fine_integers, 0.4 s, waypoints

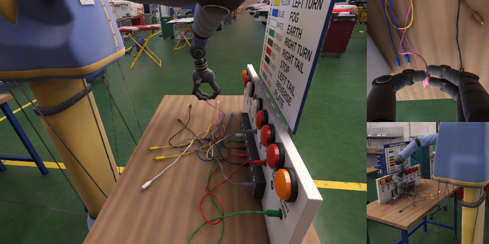R 578 141 98, 15 19 -97, -95 30 -9, 2, tips 0 -15 159, 15 7 159, -15 12 162. Base. Camera 624 -799 538, -16 83 -53, 99 16 -6
57765,14133,9756,-17317,23317,897,227,0,-1495,15917,1517,715,15896,-1517,1247,16206,0,0,0

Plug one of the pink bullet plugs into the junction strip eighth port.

57628,2862,11019,-11843,26632,666,7,0,-749,15500,1517,384,15711,-1517,318,15749,-3,1,0
